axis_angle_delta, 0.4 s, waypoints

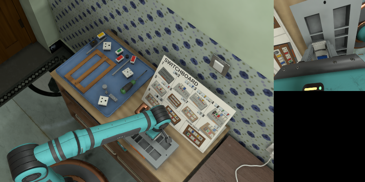R 523 -264 53, 1 1 -100, -99 16 0, 44. Camera 33 -493 1500, 39 27 -88, 58 -82 0

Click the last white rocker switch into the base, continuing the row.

position: 0.0 0.0 0.1; rotation: -0.58 0.81 0.03 0.7; gripper: 5.7
